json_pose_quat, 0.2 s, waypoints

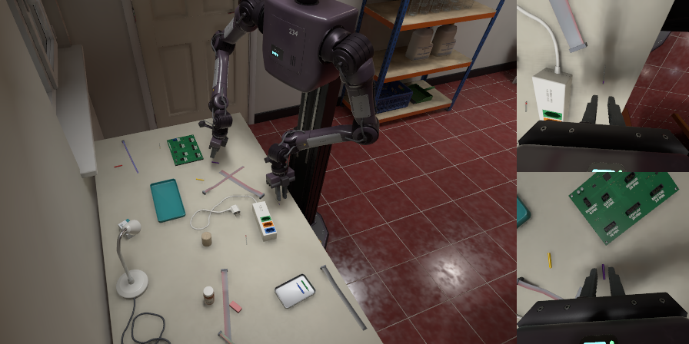R 277 -266 60, 16 -20 -97, -79 -62 0, 20. L 218 136 59, 6 25 -97, -97 24 0, 18. Base. Camera 987 795 1178, -49 -52 -70, -75 66 4
{"right": {"position": [0.277, -0.266, 0.060], "rotation": [0.057, 0.891, -0.435, 0.116], "gripper": 0.020}, "left": {"position": [0.218, 0.136, 0.059], "rotation": [0.103, -0.611, 0.781, 0.080], "gripper": 0.018}, "base": [0.000, 0.000, 0.000]}

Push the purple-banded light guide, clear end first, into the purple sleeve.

{"right": {"position": [0.276, -0.265, 0.055]}, "left": {"position": [0.219, 0.135, 0.054]}}
